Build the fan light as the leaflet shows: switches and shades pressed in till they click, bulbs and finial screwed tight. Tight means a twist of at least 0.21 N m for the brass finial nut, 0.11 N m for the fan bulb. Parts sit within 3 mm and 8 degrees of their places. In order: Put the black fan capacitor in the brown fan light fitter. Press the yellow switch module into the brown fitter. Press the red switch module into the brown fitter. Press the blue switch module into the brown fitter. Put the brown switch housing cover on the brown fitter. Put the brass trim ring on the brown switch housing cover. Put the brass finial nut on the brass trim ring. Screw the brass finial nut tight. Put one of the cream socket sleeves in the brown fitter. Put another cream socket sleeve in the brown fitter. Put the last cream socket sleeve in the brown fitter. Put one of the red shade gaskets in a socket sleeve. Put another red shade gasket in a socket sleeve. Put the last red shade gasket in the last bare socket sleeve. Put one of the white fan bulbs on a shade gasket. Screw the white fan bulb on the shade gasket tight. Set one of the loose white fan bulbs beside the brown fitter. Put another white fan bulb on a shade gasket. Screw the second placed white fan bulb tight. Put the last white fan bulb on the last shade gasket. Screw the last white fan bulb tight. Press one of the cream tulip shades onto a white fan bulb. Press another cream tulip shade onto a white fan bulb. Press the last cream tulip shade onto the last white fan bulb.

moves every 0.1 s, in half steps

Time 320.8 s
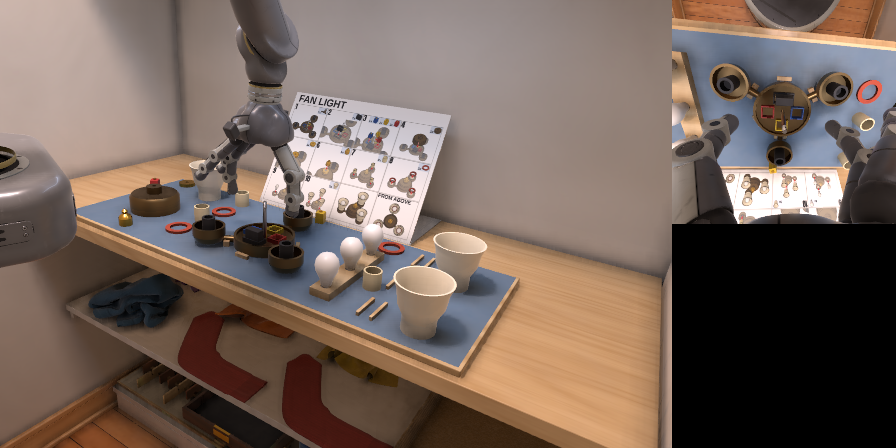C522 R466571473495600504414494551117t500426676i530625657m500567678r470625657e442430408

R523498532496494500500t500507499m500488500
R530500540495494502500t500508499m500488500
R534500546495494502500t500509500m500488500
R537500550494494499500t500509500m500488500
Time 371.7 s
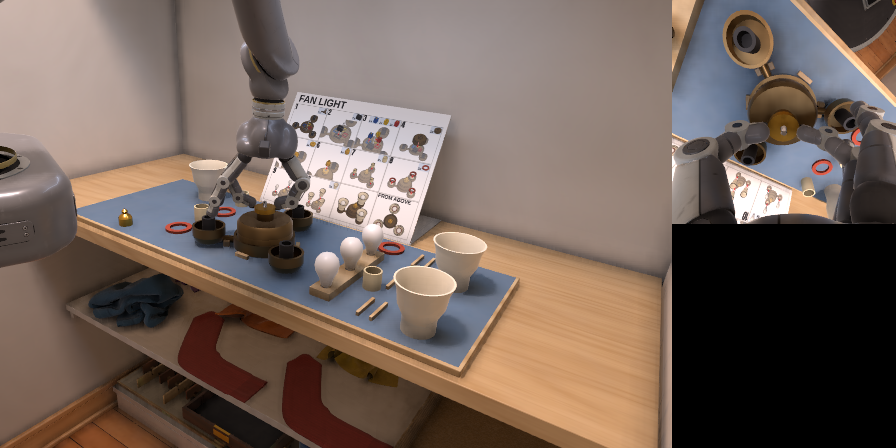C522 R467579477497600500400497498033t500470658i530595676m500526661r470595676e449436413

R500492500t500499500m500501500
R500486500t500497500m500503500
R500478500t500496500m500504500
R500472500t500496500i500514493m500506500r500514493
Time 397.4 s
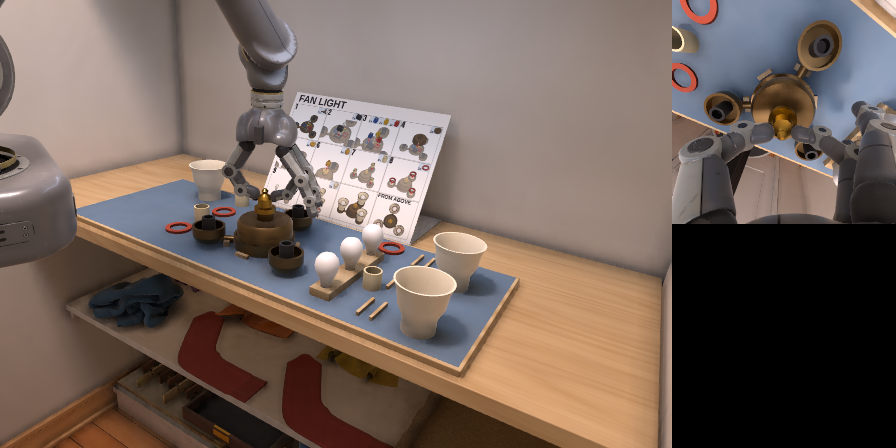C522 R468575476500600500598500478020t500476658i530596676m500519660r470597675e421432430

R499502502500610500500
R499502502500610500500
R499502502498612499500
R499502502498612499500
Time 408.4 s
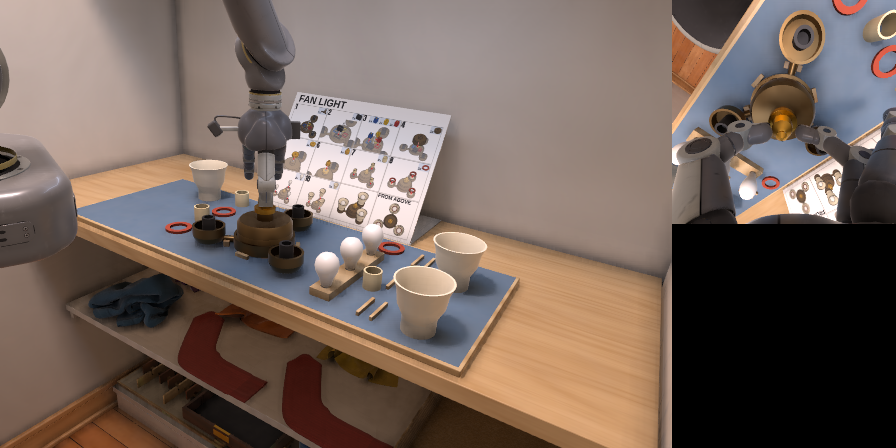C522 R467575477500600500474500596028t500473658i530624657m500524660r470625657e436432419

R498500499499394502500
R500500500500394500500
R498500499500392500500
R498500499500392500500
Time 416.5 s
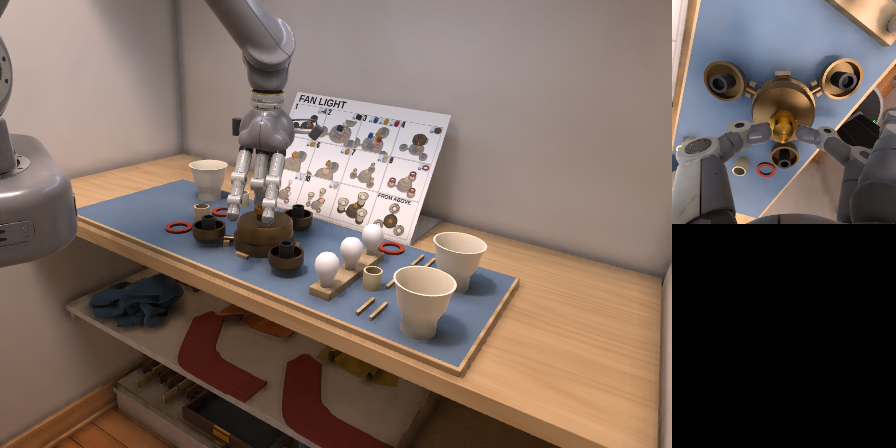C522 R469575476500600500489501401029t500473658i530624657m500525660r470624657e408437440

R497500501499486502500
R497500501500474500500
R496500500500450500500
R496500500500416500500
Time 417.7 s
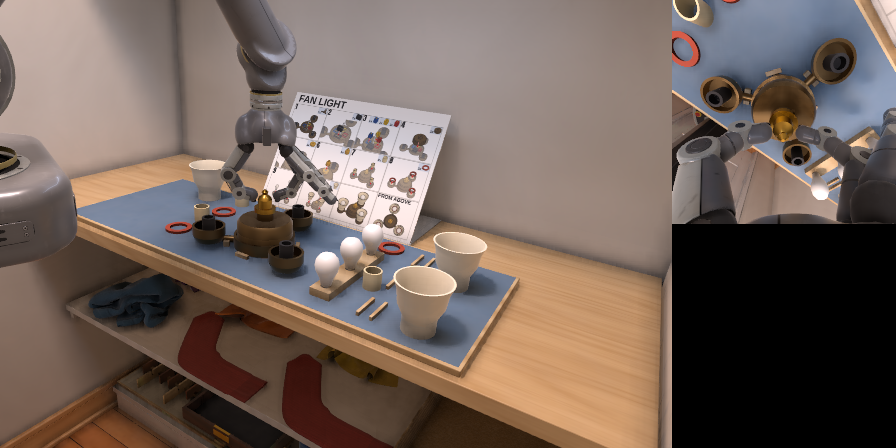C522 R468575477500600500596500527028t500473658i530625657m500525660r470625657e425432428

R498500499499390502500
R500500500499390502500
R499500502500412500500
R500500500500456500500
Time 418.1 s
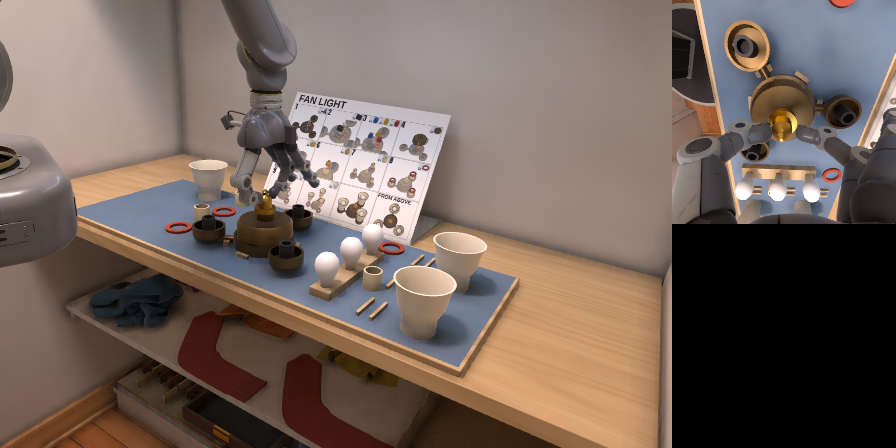C522 R468575477500600500553500585028t500473658i530625657m500525660r470625657e432432423

hold
hold
hold
Rt500503500m500497500
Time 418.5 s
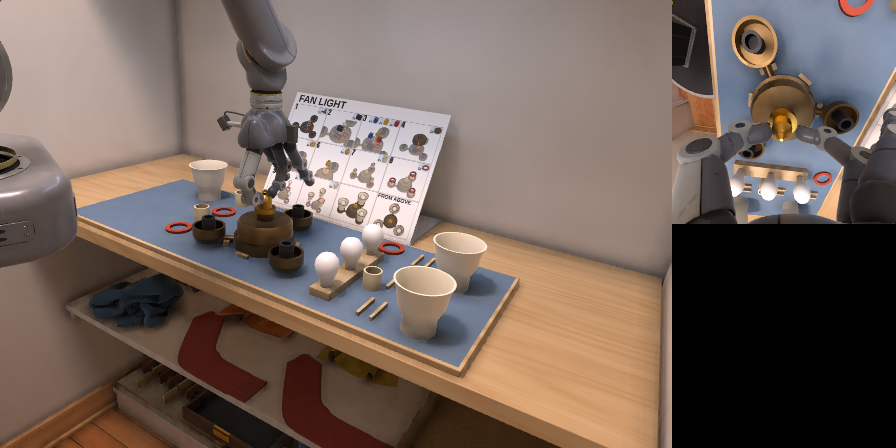C522 R467575477500600500544500590028t500473658i530625657m500525660r470625657e432432423

Rt500505500m500495500
hold
Rt500499500m500495500
Rm500495500
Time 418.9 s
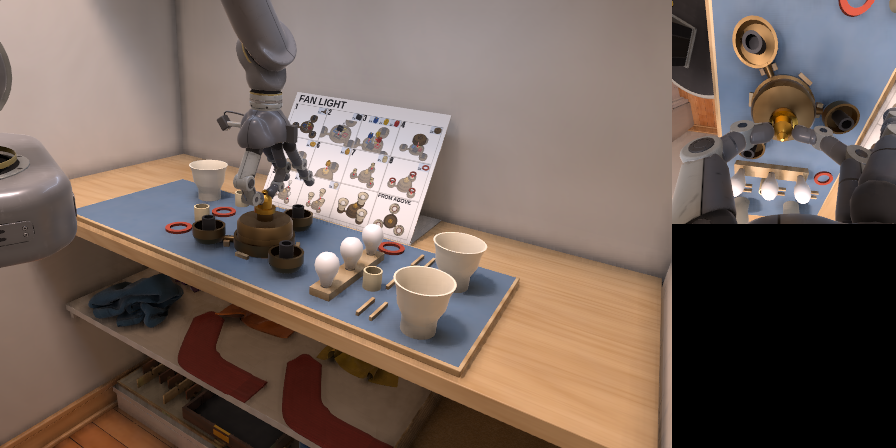C522 R467575477500600500544500590021t500475658i530625657m500519660r470625657e432432423

Rt500499499m500500501
Rt500504498i500498502m500497498r500499501
Rt500508497i500493506m500492495r500495504
R500500500500502500500t500510496i500493506m500487493r500491508
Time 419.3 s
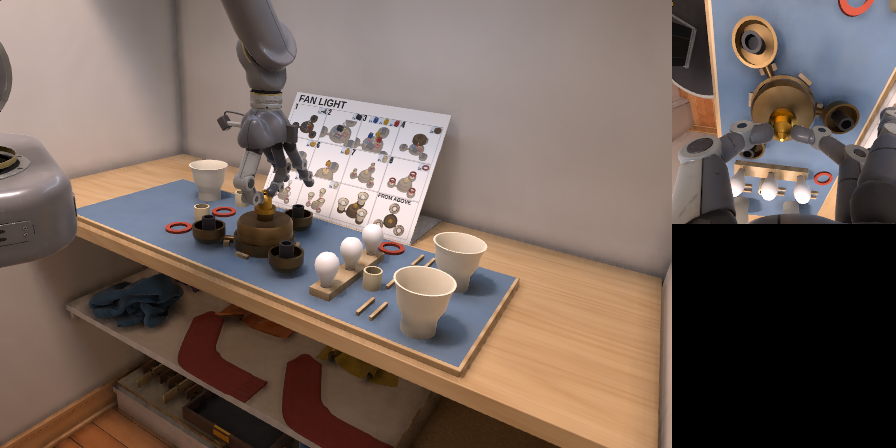C522 R467575477500600500544500590020t500475657i530623659m500518660r470623658e432432423

R500500500500524500500i500492506
R500500500500550500500t500510496i500492506m500486493r500492506
R500500500500570500500i500492506r500492506
R501502498500580500500i500492505r500492506
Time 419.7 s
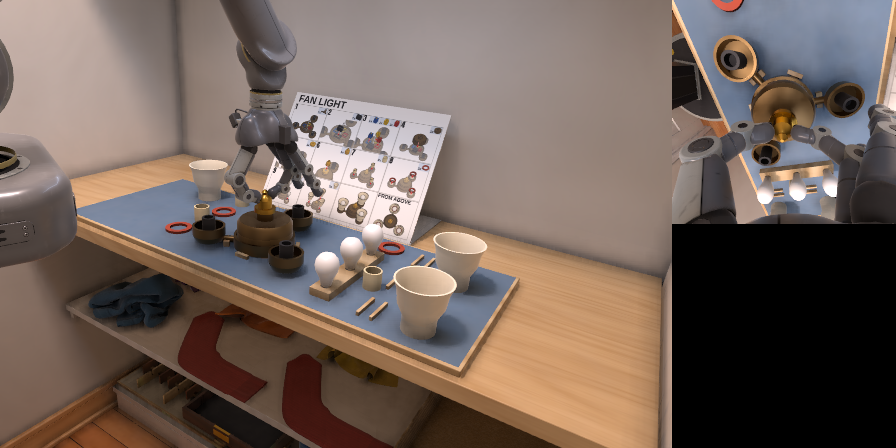C522 R467575478500600500571500570019t500476658i530613666m500519660r470613667e429432425

R503502497500584500500i500492505r500492505
R505502494500584500500i500492505r500496502
R503502488500586500500i500492505r500499501
R502502486498582499500i500492504r500496502
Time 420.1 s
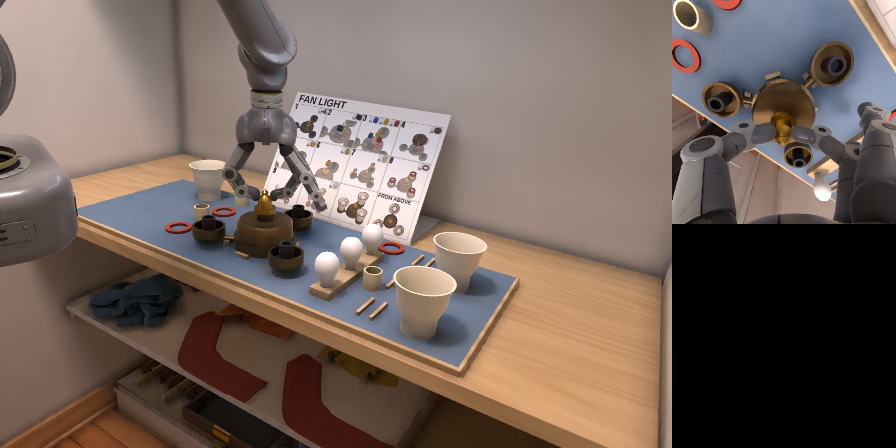C522 R468575478500600500600500505018t500477658i530602673m500519660r470607671e424432428

R501502489500552500500
R499502493500518500500i500496502m500484492r500497501
Ri500496501r500497501
Ri500497501r500496502
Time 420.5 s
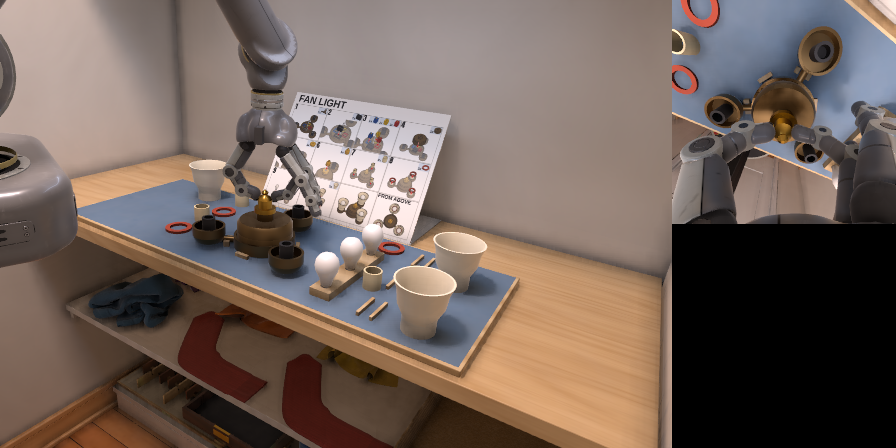C522 R468575478500600500599500490019t500477658i530595676m500519661r470601673e422432429

R498502495500502500500t500511494i500499500m500482490r500495502
R499502493500522500500t500516491i500502499m500474484
R499502493500544500500t500518490i500501500m500471481r500497501
R498502490497556501500r500498501
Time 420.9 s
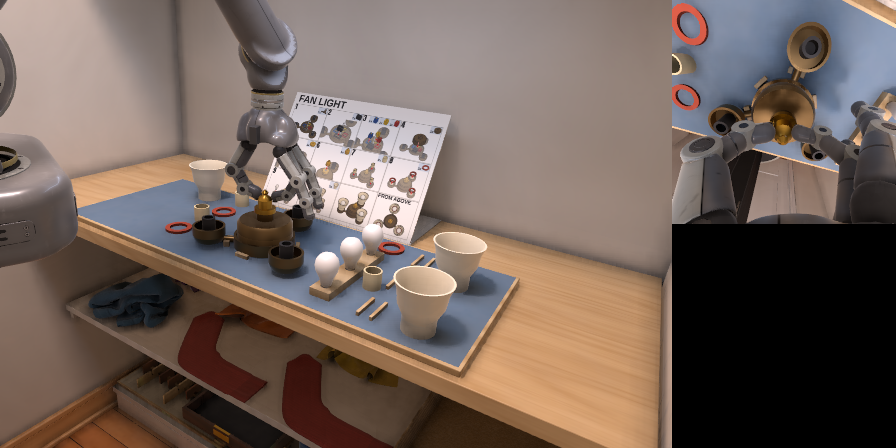C522 R468575478500600501596500474019t500477658i530596675m500520661r470597675e421433430

R495502487497558501500t500518489i500499501
R497498497500482500500
hold
Rt500519489m500472482r500499500
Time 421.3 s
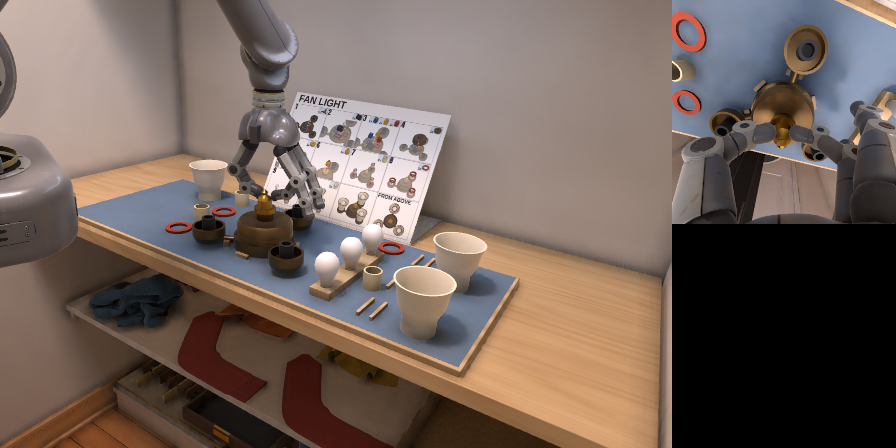C522 R469575479500600501595500470015t500478659i530595676m500517660r470595676e421433431

hold
hold
hold
R499498497500500500500
hold
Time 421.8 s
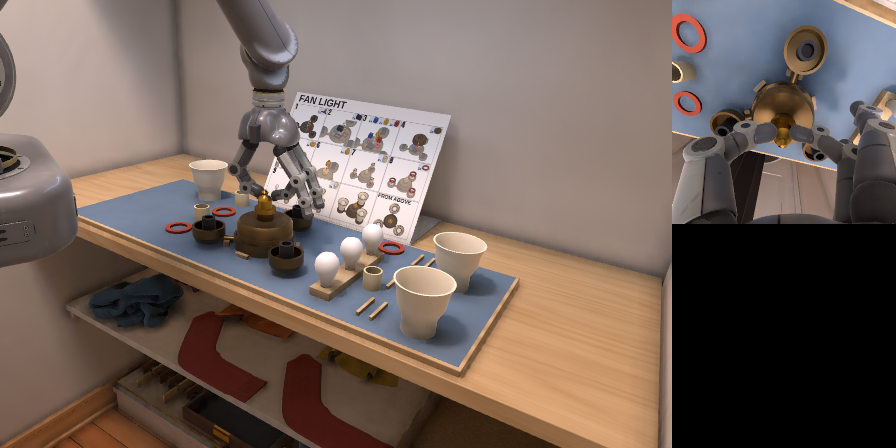C522 R469575479500600501595500470015t500479659i530595676m500517661r470594676e421433431

R499498497
hold
R500500500500500500500
hold
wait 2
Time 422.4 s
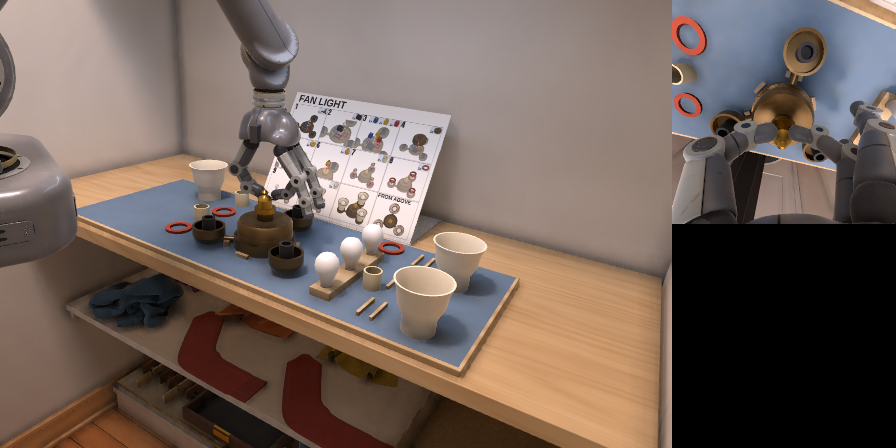C522 R469575480500600501595500469013t500479659i530595676m500516660r470594676e421433431

R500500500500500500500
hold
Rt500520487m500472481
hold
Rt500518489m500474484
Rt500508496m500487494
Rt500499500m500499500
Rt500498500m500502500
Rt500496500m500503500
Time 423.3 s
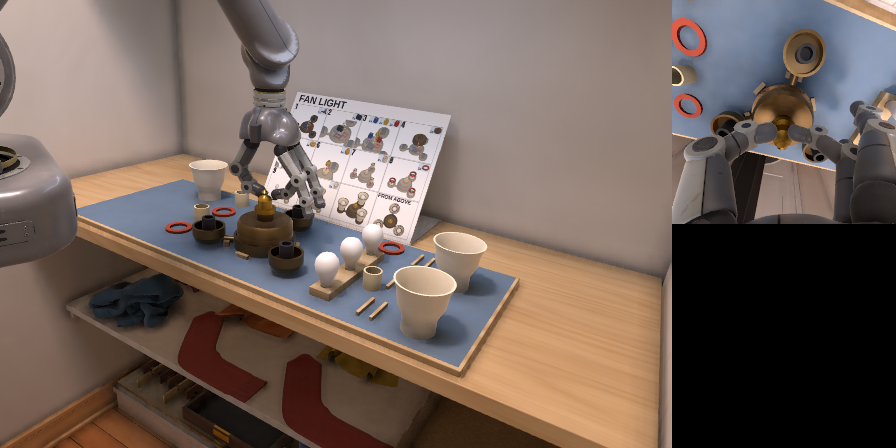C522 R469575480501600501595500469013t500479659i530595676m500515661r470594676e421433432

R499500497t500495500m500505500
Rt500493499i500511494m500509499r500511494
Rt500495499i500517491r500517491
Rt500497499i500520488m500505500r500522487
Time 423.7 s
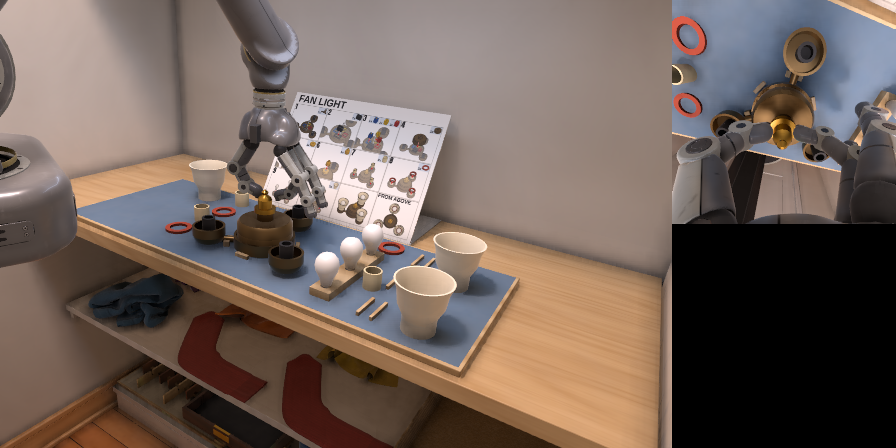C522 R469575480500600501595500469024t500474659i530600674m500522660r470599673e421433432

Ri500516489r500517489
Ri500512491r500513490
Ri500509493r500508494
Rt500501500i500505495r500505496
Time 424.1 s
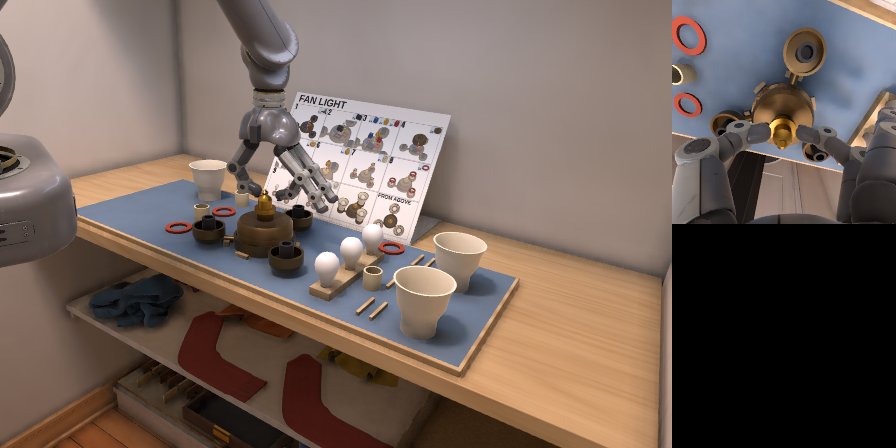C522 R469575480501600501595500469030t500472658i530622659m500525660r470622659e421433432

Rt500501500i500502498
Ri500503497
Rr500503497
R498500495500498500500
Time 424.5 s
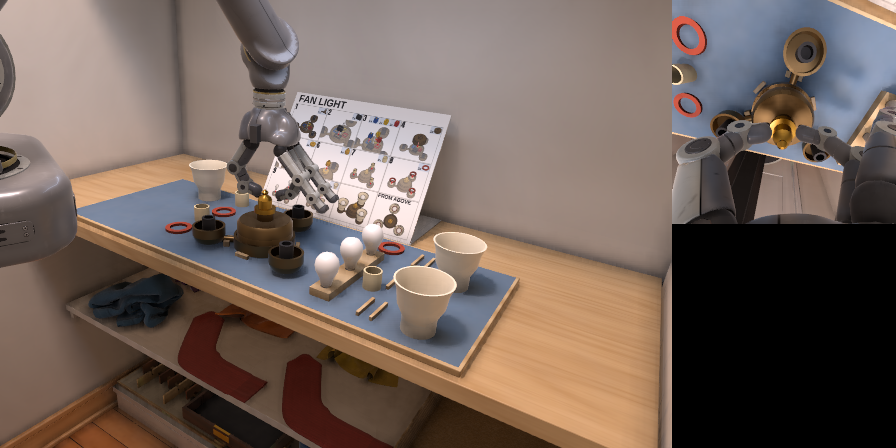C522 R469575480501600501595500469029t500473658i530622660m500525660r470621660e421433432

R495500487499494502500
R495500487499482502500
R497500492500468500500
R496500494500440500500
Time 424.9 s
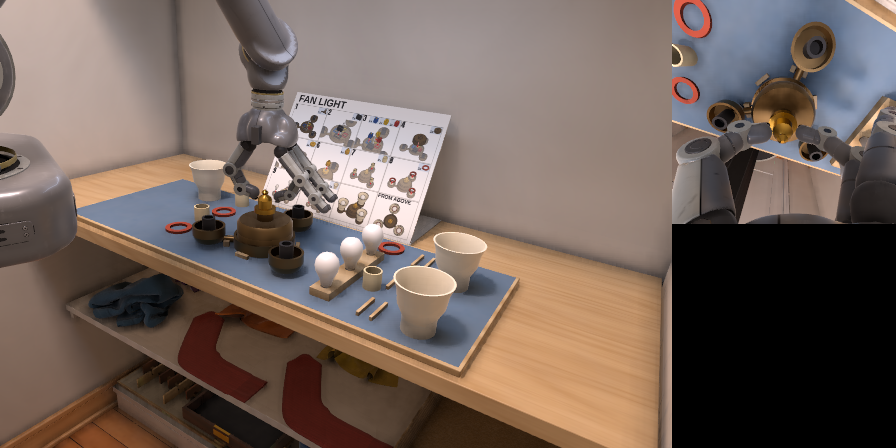C522 R468575477500600501598500479029t500473658i530622659m500525660r470622659e422432430

R496500489498410499500
R498500490500394500500
R499500497500390500500
R502500501500392500500
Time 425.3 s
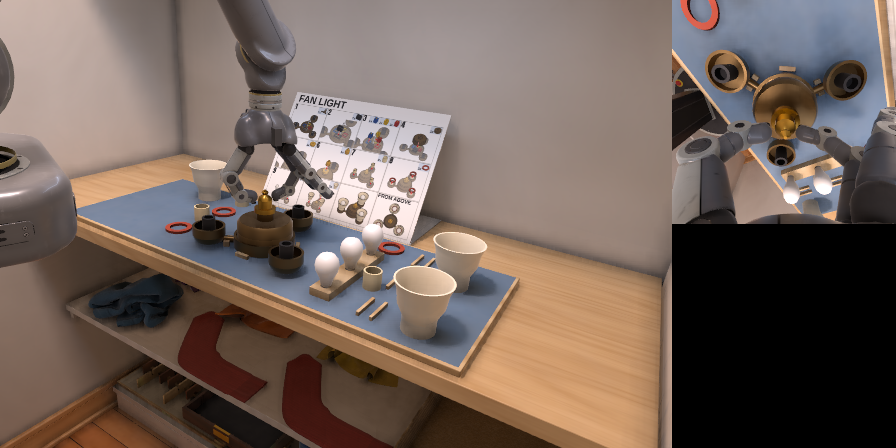C522 R467575476500600500582500557029t500473658i530622659m500525660r470622659e428431425

R499500502500392500500
R499500502500392500500
R500500500500392500500
R498500499500392500500
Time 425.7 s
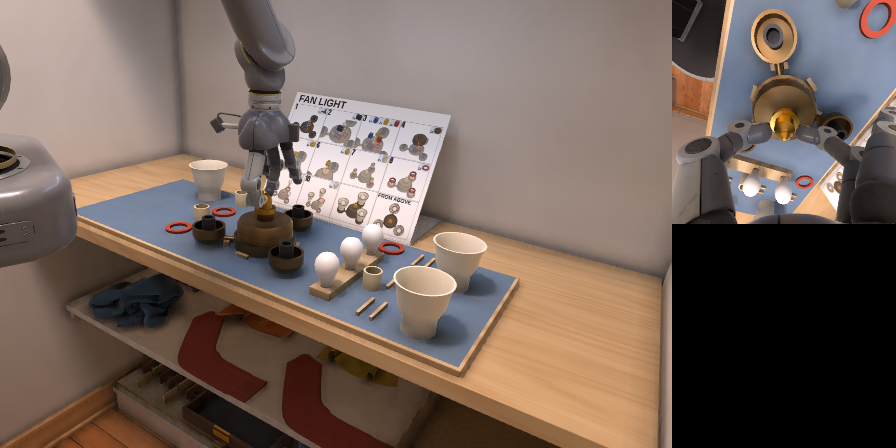C522 R467575476500600500512500599029t500473658i530622659m500525660r470622659e435431420

R498500499500392500500
R498500499500392500500
R498502499500392500500
R499502497500392500500
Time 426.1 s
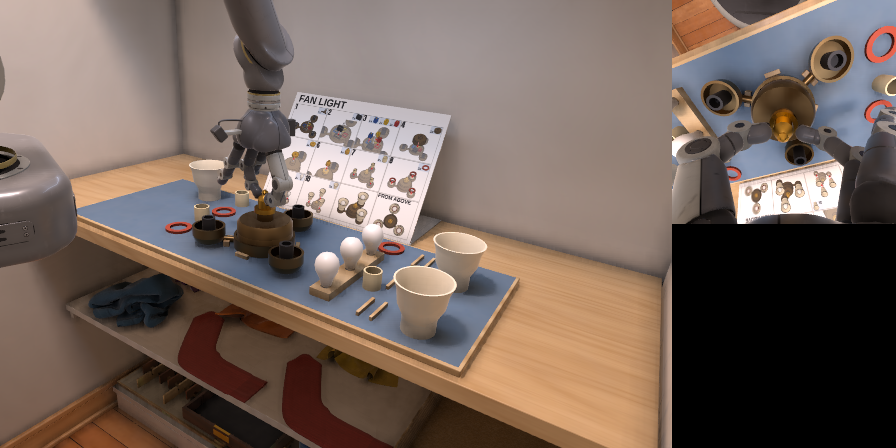C522 R467575476500600500433500574029t500473658i530622659m500525660r470622659e441432415

R499500497500390500500
R501500498500390500500
R500500500500392500500
R500500500500392500500
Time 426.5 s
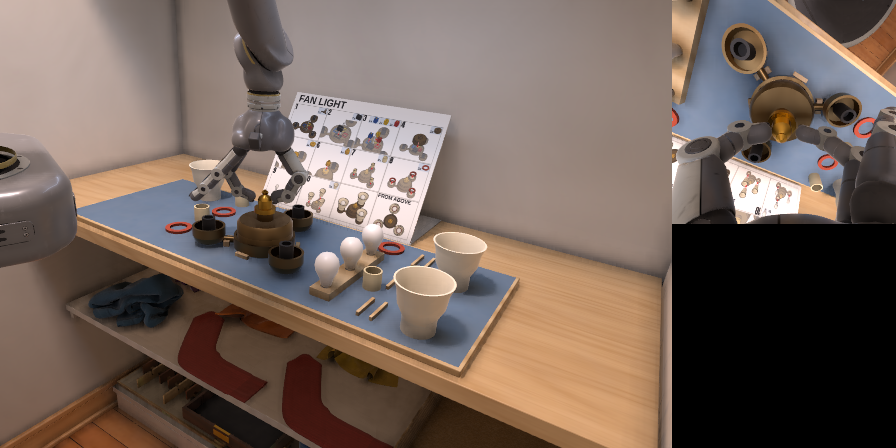C522 R467575476500600500400500498029t500473658i530622659m500525660r470622659e448434410

R501500498500394500500
R501502498500426500500
R500502500500470500500
hold
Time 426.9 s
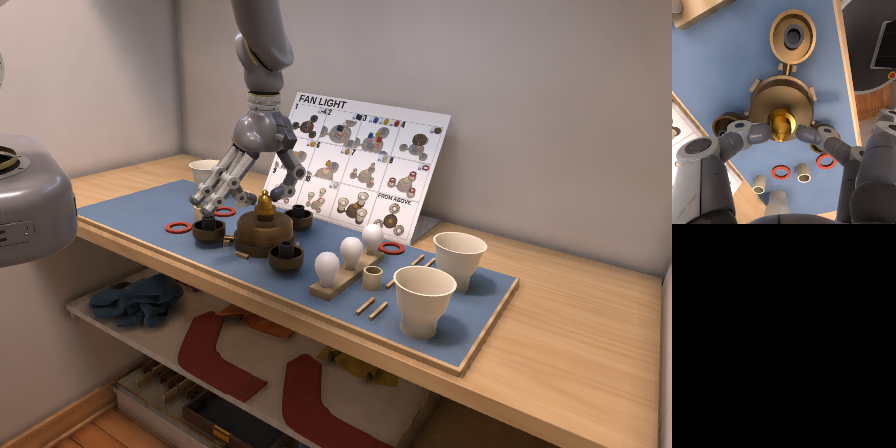C522 R467576476500600500416500445029t500473658i530622659m500525660r470622659e452436407

Rt500501500
Rt500500501i500502498m500498500r500502498
Rt500500501m500495500
Rt500499500m500495500
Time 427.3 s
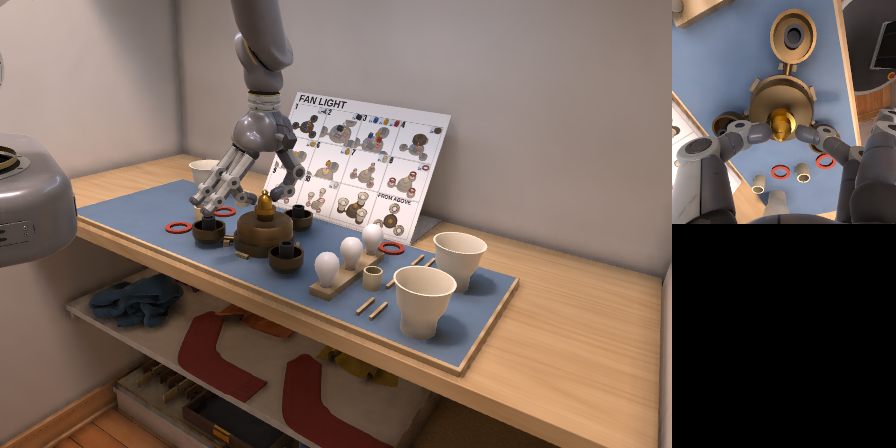C522 R467575476500600500416500445027t500473658i530622660m500523660r470622660e452436408

Rt500500499i500503497m500495500r500503497
Rm500495500
Rm500495500
Rm500495500
